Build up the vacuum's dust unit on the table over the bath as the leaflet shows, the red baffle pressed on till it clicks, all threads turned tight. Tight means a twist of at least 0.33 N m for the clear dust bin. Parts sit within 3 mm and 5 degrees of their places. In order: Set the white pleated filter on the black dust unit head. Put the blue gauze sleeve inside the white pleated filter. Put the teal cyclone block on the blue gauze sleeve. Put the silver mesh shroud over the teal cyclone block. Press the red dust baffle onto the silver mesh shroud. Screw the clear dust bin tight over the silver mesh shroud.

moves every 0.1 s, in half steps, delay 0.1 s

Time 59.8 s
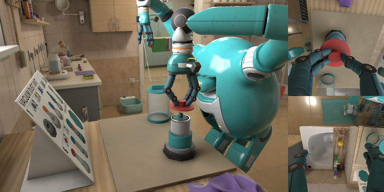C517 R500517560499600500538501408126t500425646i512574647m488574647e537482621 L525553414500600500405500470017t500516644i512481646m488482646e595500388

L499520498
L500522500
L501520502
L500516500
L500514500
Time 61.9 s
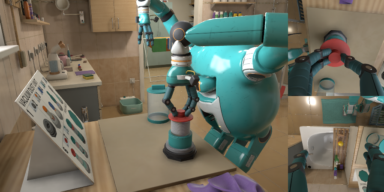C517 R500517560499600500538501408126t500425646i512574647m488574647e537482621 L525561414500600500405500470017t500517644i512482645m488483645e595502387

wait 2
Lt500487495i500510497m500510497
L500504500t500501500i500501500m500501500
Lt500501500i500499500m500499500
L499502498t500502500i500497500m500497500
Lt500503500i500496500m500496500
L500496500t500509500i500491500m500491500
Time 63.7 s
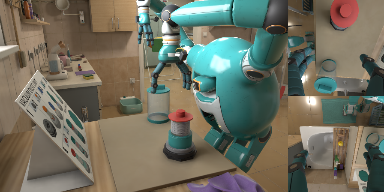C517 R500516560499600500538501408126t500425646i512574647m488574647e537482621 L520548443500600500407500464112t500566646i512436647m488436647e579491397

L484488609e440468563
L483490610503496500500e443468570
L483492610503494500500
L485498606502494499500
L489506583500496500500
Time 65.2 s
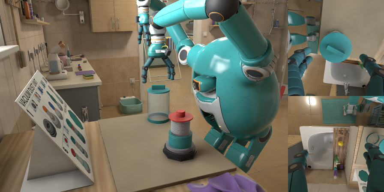C517 R500517560499600500538501408126t500425646i512574647m488574647e537482621 L513552485500600500409500458112t500565646i512436646m488436647e554484423

L500558500
L500530500
L500512500
hold
hold
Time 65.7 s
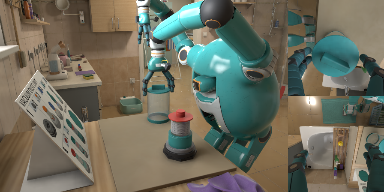C517 R500517560499600500538501408126t500425646i512574647m488574647e537482621 L513564485500600500409500458112t500565646i512436646m488436647e551488423

hold
Lt500495500i500505500m500505500
hold
Li500505500
Lt500498500i500505500m500505500
Li500506500m500505500
Lt500498500i500506500m500505500
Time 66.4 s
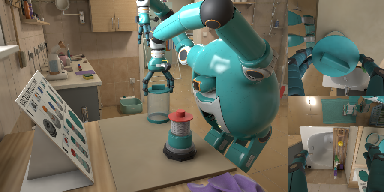C517 R500517560499600500538501408126t500425646i512574647m488574647e537482621 L513564485500600500409500458101t500560646i512442646m488441647e551488423

Lt500497500i500501500m500505500
Lt500497500m500505500
Lt500500499i500501500m500501500
Lt500489501i500511501m500510501
Lt500475500i500521500m500520500
Lt500465498i500528499m500528499
L501486494502498499500
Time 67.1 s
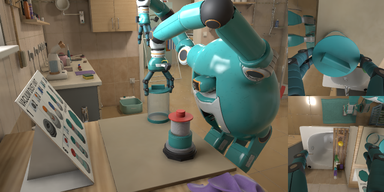C517 R500517560499600500538501408126t500425646i512574647m488574647e537482621 L513564485500600500409500458092t500556646i512447647m488446647e551488423

L502460486t500465496i500529498m500529498
L505436466500496500500
L507424442
L508424424500496500500
L509428416500494500500
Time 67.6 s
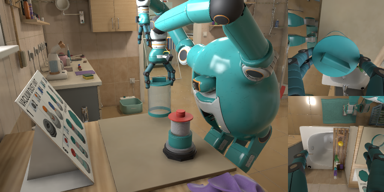C517 R500517560499600500538500408126t500425646i512574647m488574647e537482621 L514555480500600500410500456091t500555646i512447647m488447647e558485417

L511434414499494498500e558490457
L510436413499496498500e557492462
L510438410499496498500
L512442409500494500500
L512442409498494501500
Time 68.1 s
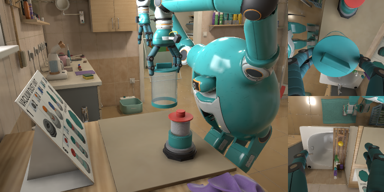C517 R500517560499600500538500408126t500425646i512574647m488574647e537482621 L517535454501600501413501451091t500555646i512447647m488447647e574483405

L512444406497494500500
L511450404
L510458400500496500500e537506480
L510476413500496500500
L508502441497496500500
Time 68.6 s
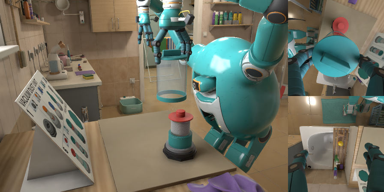C517 R500517560499600500538500408126t500425646i512574647m488574647e537482621 L521521429500600501415501448091t500555646i512447647m488447647e585486398

L503516470
L500510490
hold
hold
L508500487
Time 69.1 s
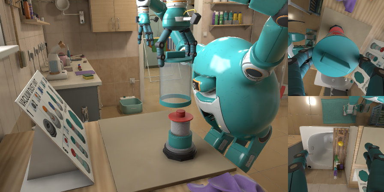C517 R500517560499600500538501408126t500425646i512574647m488574647e537482621 L522522420500600500416500446091t500555646i512447647m488447647e588488396

L516502471
L517506470
L512516479
L506540491
L502562496
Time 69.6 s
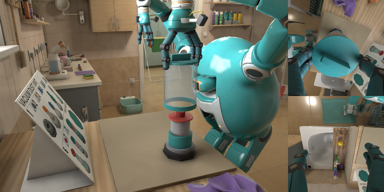C517 R500516560499600500538501408126t500425646i512574647m488574647e537482621 L525524415500600500416500446091t500555646i512447647m488447647e592490393

L500578500
L500586500e512522486
L500590500e510522487
L500584500e506522488
L500562500
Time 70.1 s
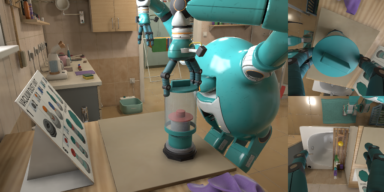C517 R500517560499600500538501408126t500425646i512574647m488574647e537482621 L525543414501600500416500446091t500555646i512447647m488447647e595496389

L500534500
L500518500
L500512500
L500512500
L500512500
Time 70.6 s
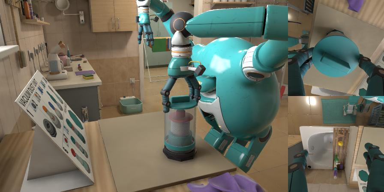C517 R500517560499600500538501408126t500425646i512574647m488574647e537482621 L525555414500600500416500446091t500555646i512447647m488447647e595499388

hold
hold
hold
L498502501500504500500
L500506500500526500500
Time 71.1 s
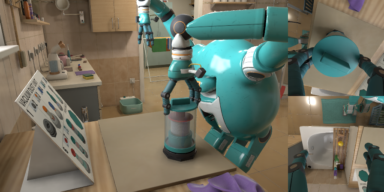C517 R500517560499600500538501408126t500425646i512574647m488574647e537482621 L525557414500600500416500446091t500555646i512447647m488447647e595500388

L500512500500552500500
L497514500502572499500
L497516500500584497500
L498516501499588498500
L500518500500590500500
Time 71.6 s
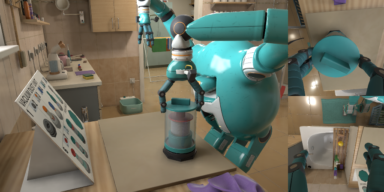C517 R500517560499600500538501408126t500425646i512574647m488574647e537482621 L525557414500600500401500484091t500554646i512447646m488446646e595501387

L500518500500590500500
L500516500499590498500
L500516500499590498500
L499518498499590498500
L499518498499590498500
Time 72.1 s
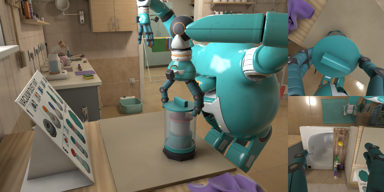C517 R500517561499600500538501408126t500425646i512574647m488574647e537482621 L525558414500600500427500568091t500554645i512447646m488446646e594504386

L499516498499590498500
L499518498499590498500
L499518498499590498500
L499518498499590498500
L499518498499590498500
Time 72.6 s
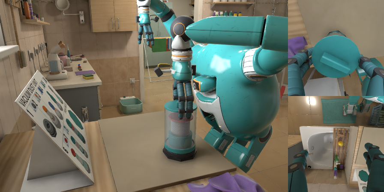C517 R500517561499600500538501408126t500425646i512574647m488574647e537482621 L525558415500600500493500600091t500554645i512447646m488446646e594506385

L499518498497588500500
L499518498497584500500
L499518498497576500500
L499518498497560500500
L499518498497540500500
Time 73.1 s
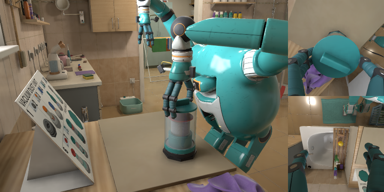C517 R500517561499600500538501408126t500425646i512574647m488574647e537482621 L525558415499600500566500575091t500555645i512447646m488447646e594508385

L499516498497524500500
hold
hold
L499514498t500475500i500520500m500520500
L499508498t500493501i500506501m500506501
L499504498t500501500i500499500m500499500
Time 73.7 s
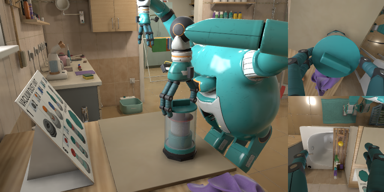C517 R500517561499600500538501408126t500425646i512574647m488574647e537482621 L525558415500600500582500557091t500555645i512447646m488447646e593509385

L499502498t500502500i500498500m500498500
L499498498t500502500i500497500m500496500
L500492500t500503500i500496500m500495500
L500474500t500512500i500488500m500488500
L502452499501500502500i500488500m500489500
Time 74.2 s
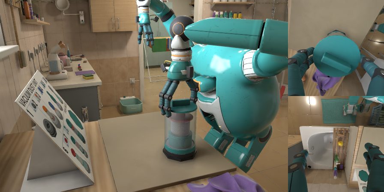C517 R500516560499600500538501408126t500425646i512574647m488574647e537482621 L525558414500600499583501556099t500560645i512444647m488443647e593509385

L506432498505500506500t500507500
L515420494507500512500
L531424484509500518500
L543436480510500523500
L543458480510500520500
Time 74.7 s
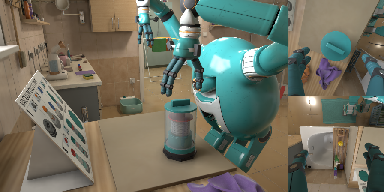C517 R500516560499600500538501408126t500425646i512574647m488574647e537482621 L527542414493600503582504556121t500570645i512432647m488432647e600506385

L535478484507500512500
L520492490502500506500t500499500
hold
hold
hold
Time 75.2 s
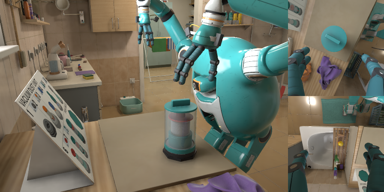C517 R500517560499600500538501408126t500425646i512574647m488574647e537482621 L535533410479598508581513557120t500569645i512432647m488432647e613506384

hold
hold
hold
hold
hold
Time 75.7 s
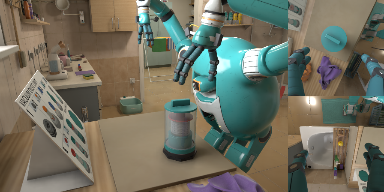C517 R500517560499600500538501408126t500425646i512574647m488574647e537482621 L535533410480598508581512557120t500569645i512432647m488432647e613506384

hold
hold
hold
hold
hold
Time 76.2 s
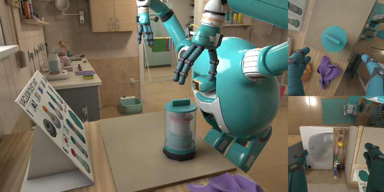C517 R500517560499600500538501408126t500425646i512574647m488574647e537482621 L535533410480598508581512557120t500569645i512432647m488432647e613506384

done
